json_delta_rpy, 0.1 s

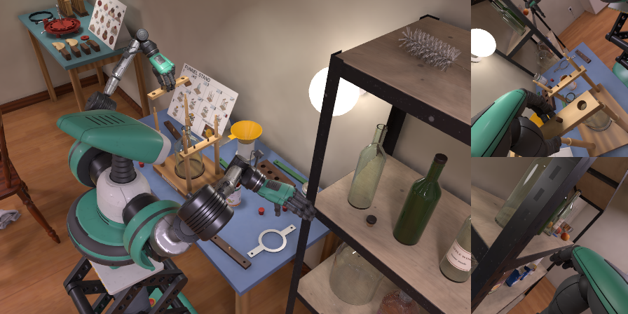R 418 -358 1121, 22 -43 -88, 40 -78 48, 96, tips 15 -12 123, 21 106 124, 4 106 125, -13 107 122, -28 104 102. L 465 466 1139, 12 -2 -99, -16 99 -3, 27, tips 15 -27 124, 23 -69 125, 7 -69 125, -10 -42 56, -22 -42 51. Base. Camera -221 -877 2045, 47 59 -66, 79 -62 1

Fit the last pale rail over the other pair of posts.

{"right": {"position": {"x": -0.2, "y": -0.1, "z": 0.6}}, "left": {"position": {"x": -3.5, "y": -4.8, "z": -6.8}, "rotation": {"roll": 0.0, "pitch": 0.5, "yaw": -1.3}, "grip": 0.13}}
